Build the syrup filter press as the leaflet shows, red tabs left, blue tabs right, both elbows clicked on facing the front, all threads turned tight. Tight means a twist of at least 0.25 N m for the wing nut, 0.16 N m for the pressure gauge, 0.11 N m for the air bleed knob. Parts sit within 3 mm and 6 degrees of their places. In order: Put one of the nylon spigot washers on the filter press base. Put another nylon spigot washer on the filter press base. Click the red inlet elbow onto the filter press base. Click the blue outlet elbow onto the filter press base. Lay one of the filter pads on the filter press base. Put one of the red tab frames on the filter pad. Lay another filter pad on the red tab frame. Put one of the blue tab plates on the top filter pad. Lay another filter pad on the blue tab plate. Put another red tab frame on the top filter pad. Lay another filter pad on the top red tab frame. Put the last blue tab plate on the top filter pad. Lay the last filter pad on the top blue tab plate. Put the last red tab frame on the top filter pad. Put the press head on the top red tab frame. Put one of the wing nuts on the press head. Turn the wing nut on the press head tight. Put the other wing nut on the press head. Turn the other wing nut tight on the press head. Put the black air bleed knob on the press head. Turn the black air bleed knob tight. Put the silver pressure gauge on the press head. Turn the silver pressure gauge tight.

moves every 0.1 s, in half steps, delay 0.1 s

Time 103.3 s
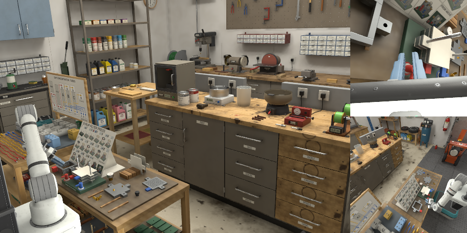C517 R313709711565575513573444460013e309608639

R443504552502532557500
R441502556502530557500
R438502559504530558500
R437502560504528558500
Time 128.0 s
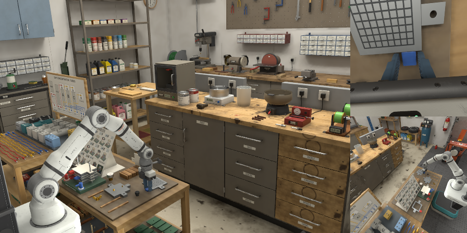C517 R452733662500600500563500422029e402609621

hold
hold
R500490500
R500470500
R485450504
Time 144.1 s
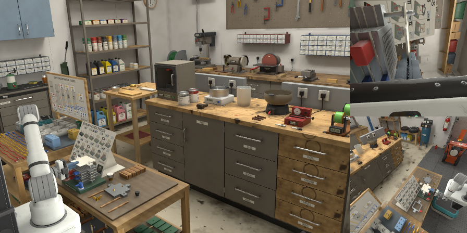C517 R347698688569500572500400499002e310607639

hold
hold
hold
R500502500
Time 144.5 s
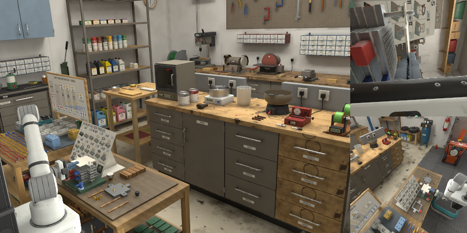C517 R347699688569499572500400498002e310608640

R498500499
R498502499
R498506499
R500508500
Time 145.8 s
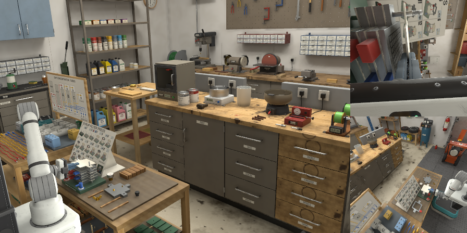C517 R347702688568515571511401511002e313602634

R500510500494500505500
hold
hold
hold
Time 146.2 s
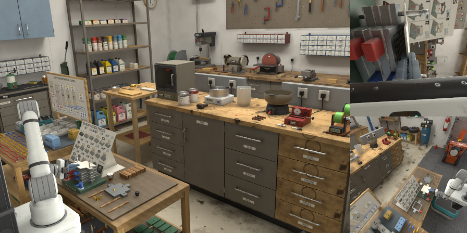C517 R347703688568520571514402514002e314601634

R500502500500500500511
hold
hold
hold
hold
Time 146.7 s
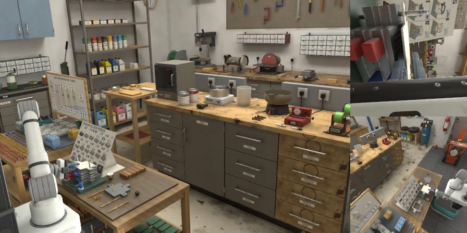C517 R347703688568520571514402514013e314601634

hold
R492500491498496499500
R478496476497492498500
R462490477499498502500
R454484495506514512500
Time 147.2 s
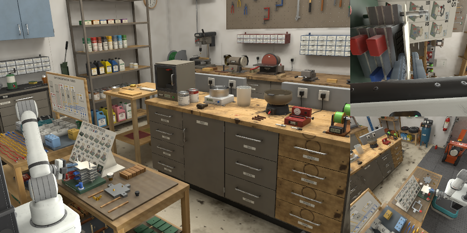C517 R343702685566520572513402515013e311599630

R452486521510530523500
R457490540513542532500
R460496550512548537500
R458504553512548541500
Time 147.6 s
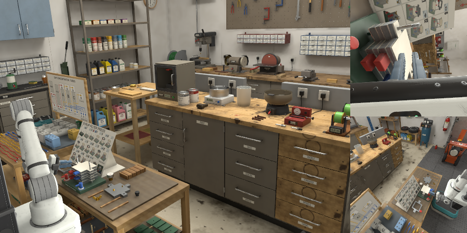C517 R335699691577528558532405503013e309598627

R454512551510546543500
R453516550508544546500
R451520548504542548500
R450520550503540550500
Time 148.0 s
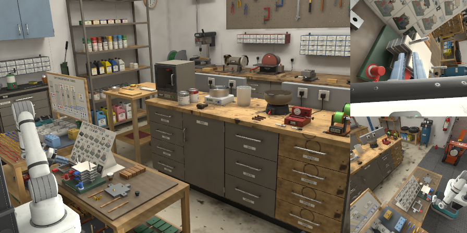C517 R325701701580550534558420482013e309600630

R446524549504538551500
R446524549503536552500
R443526550502534554500
R440524553501534556500
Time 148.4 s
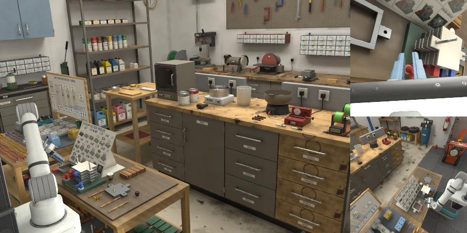C517 R314705712563576516575446462013e311604636

R436524555501532556500
R436522555501532556500
R435524556502530557500
R434524558501530558500
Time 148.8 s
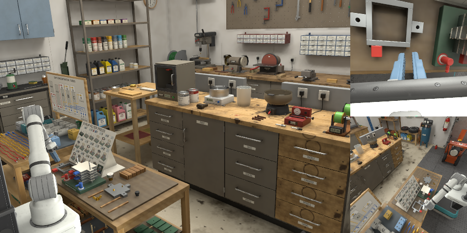C517 R299710725526596505579482441013e315612646

R444532548498524549500
R462544531495518534500
R480542513497510518500
R495524504
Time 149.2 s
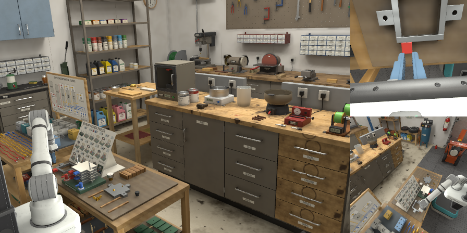C517 R290717732501600501572500431013e317619652

R500506500500500503500
hold
hold
R500512497500500500525
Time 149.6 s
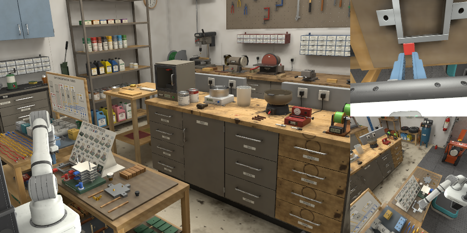C517 R290718733500600501572501431013e317619653

R500522497
R498532499
R500534500
R501538498
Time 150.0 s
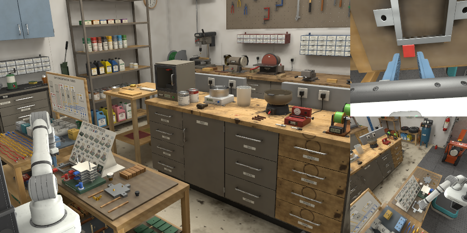C517 R290723732500600501572501431038e317622654

R501542498
R500540500
R500534500
R500520500
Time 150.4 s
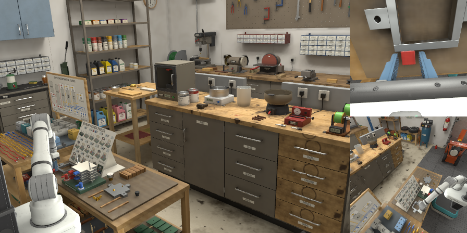C517 R290730732500600501572501431038e316625656

hold
hold
R500502500
R500502500500500500462
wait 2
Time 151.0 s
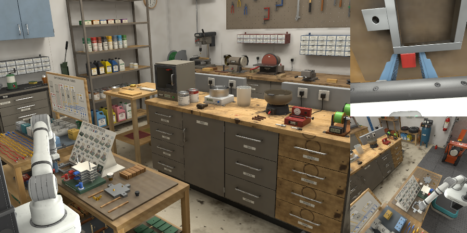C517 R290731732500600501572501431034e316626656

hold
hold
hold
R500498500
R500478500
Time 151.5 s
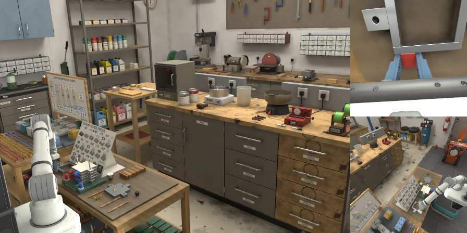C517 R290731732500600501572501430025e316625656

R501452498
R509422492
R519404482
R525394476
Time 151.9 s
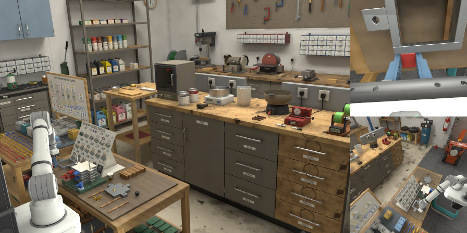C517 R291720731499600501572502430025e317621653

R529394472
R535398466
R542402461498500499500
R553416450
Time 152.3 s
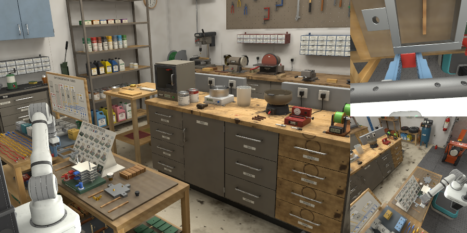C517 R299696724499600501572502430025e324603640

R562432441
R573456430500500497500
R578474423
R580494420
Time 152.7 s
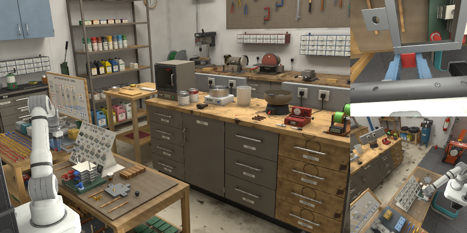C517 R311686712499600501572501430025e330593630

R582506421
R582512421
R578512423
R560520440
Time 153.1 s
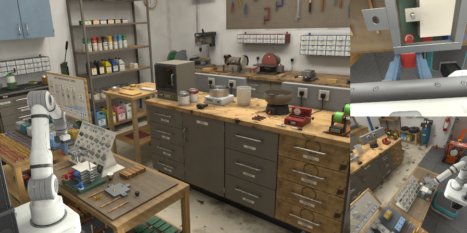C517 R328687695499600501572501430025e338585616

R540526460
R519520482
hold
R500500500
